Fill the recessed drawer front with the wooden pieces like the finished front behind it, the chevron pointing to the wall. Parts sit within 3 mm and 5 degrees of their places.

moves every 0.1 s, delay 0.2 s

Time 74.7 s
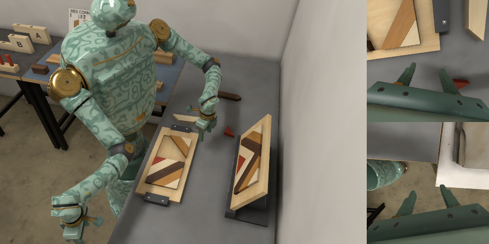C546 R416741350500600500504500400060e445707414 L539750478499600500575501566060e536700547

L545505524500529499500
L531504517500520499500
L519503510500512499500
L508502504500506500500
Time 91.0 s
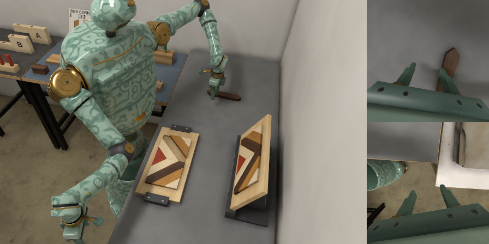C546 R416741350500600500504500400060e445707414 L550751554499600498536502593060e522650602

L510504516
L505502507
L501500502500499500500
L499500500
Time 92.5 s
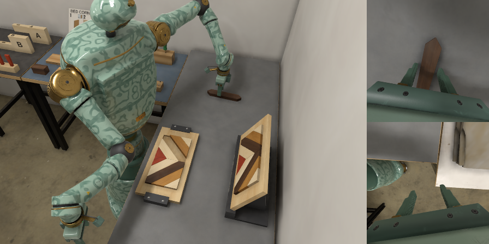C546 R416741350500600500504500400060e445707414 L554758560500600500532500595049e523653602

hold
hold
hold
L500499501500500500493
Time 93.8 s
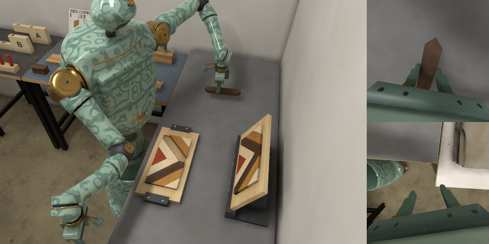C546 R416741350500600500504500400060e445707414 L548746548500600500506500600039e523649602

L464500437500458500500
L464500436500457500500e513578464
L465499436500457501500e515569450
R500500500 L463499435500456501500
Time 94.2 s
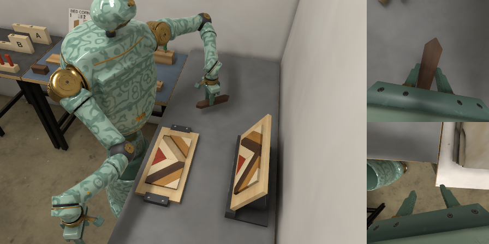C546 R416741350500600500504500400060e445707414 L530746518500600500440500580039e528679593

L462500434501455500500
L462500433501455500500
L461500432500455501500
L461502433499456501500e499517420
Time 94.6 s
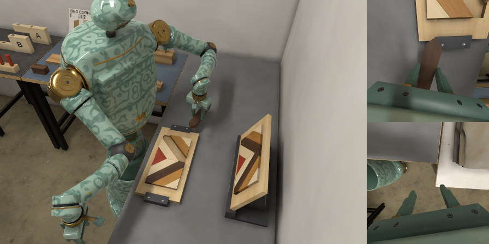C546 R416741350500600500504500400060e445707414 L516746493500600501406500534039e534700562

L463504436499457500500e490512425
L467505444499461500500e486507436
L472505454499468501500e484505450
L480505467499477501500
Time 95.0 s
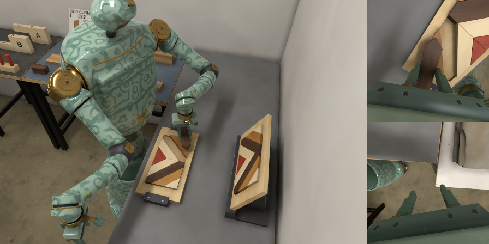C546 R416741350500600500504500400060e445707414 L499748462501600500406501467039e532705529

L489504480499485501500
L494503491499492501500
L498502498500497501500
hold
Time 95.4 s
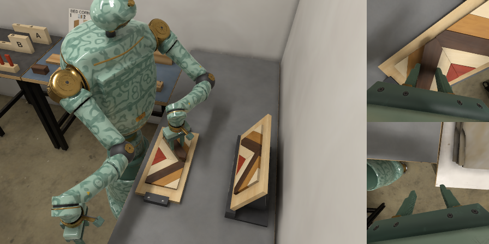C546 R416741350500600500504500400060e445707414 L495750455501600500414500450039e527706518

hold
hold
hold
L499500501500499500500
hold
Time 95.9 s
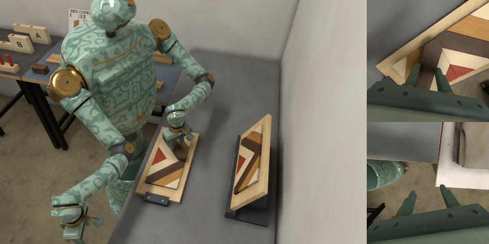C546 R416741350500600500504500400060e445707414 L495750455500600500414500449039e527706518

L500499500
hold
hold
hold
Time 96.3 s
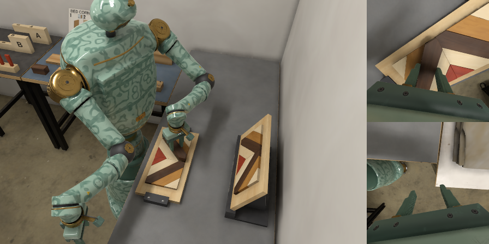C546 R416741350500600500504500400060e445707414 L495750455500600500414500448039e527706518

L499500501501500500500
L499503502503501500500
L499504502504501501500
L499505501
L500505500
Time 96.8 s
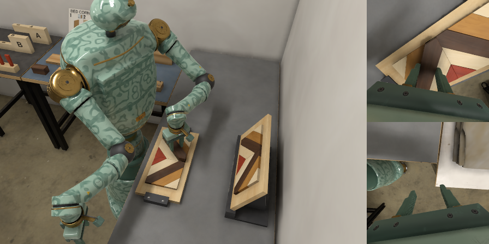C546 R416741350500600500504500400060e445707414 L495752455500600504414501449039e527705517

L500505501501500500500
L500505501
L500505500
L500503499
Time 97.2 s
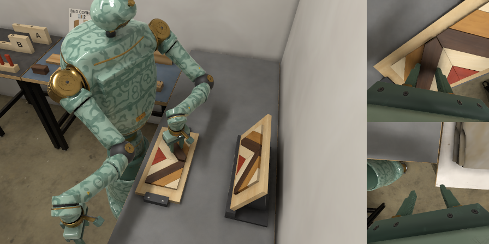C546 R416741350500600500504500400060e445707414 L495754455499600505414502449039e526706517

L500501499
L501500499
hold
hold
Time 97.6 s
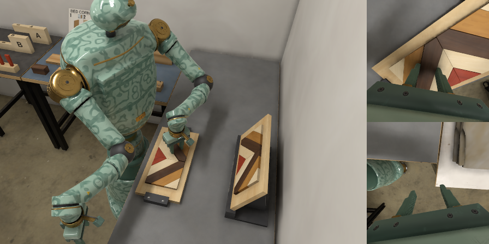C546 R416741350500600500504500400060e445707414 L495755455499600505414502449039e526707517

L500500500498500499500
L500501500
L500501500498500499500
hold
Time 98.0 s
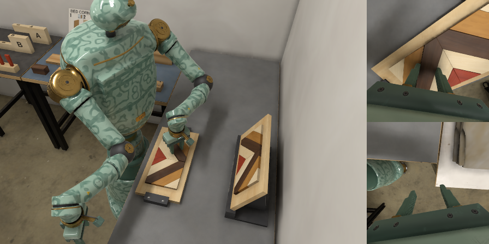C546 R416741350500600500504500400060e445707414 L495755455500600503414502449039e525708518

hold
L500500501499500499510
L500500501499500499505
hold
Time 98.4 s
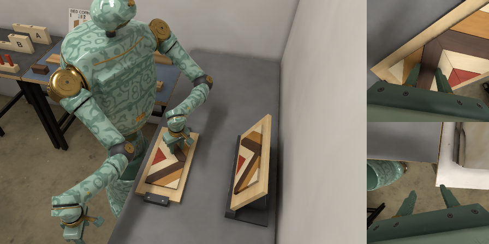C546 R416741350500600500504500400060e445707414 L495756455501600502414502449046e525708518

L500500500
L500498500
L500491500
L500482502501500500504e506491496
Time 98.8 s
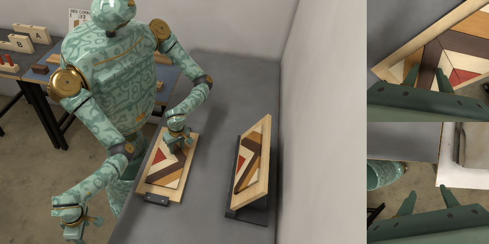C546 R416741350500600500504500400060e445707414 L495755455501600501414502449044e525708518

L504471506e513484499
L509465513500500500504
L517465525
L526470537500500501504
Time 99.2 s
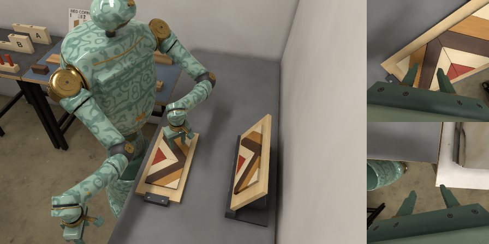C546 R416741350500600500504500400060e445707414 L497744457501600502414502449052e531701518

L533481547499499501500e521486554
L536492551499499500505e512494564
L534498548500500500500e505495562
L528500540e501494552
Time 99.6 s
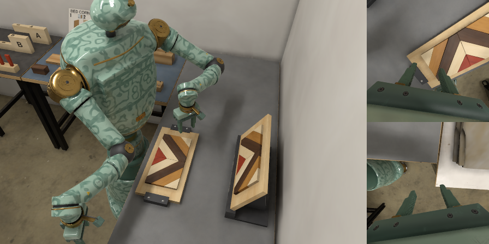C546 R416741350500600500504500400060e445707414 L510735476501600499414500449061e540694540

L519501528
L511500516
L505500507
hold
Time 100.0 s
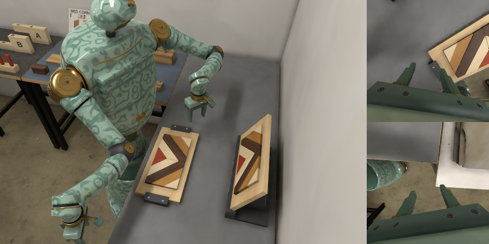C546 R416741350500600500504500400060e445707414 L519735488500600500414500449061e540692556

hold
hold
L500500501
hold
hold
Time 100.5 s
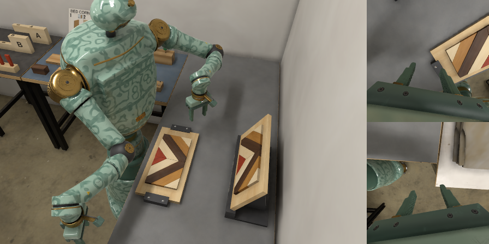C546 R416741350500600500504500400060e445707414 L520735489500600500414500449061e540692557

hold
hold
hold
hold
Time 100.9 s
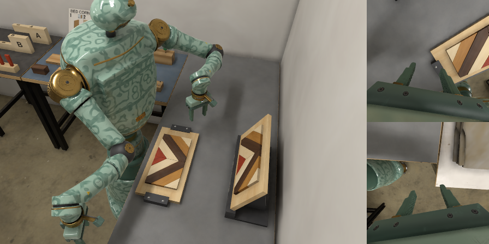C546 R416741350500600500504500400060e445707414 L520735489500600500414500449061e540692557

hold
hold
hold
hold
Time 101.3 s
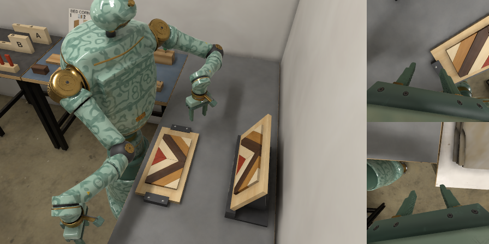C546 R416741350500600500504500400060e445707414 L520735489500600500414500449061e540692557

done
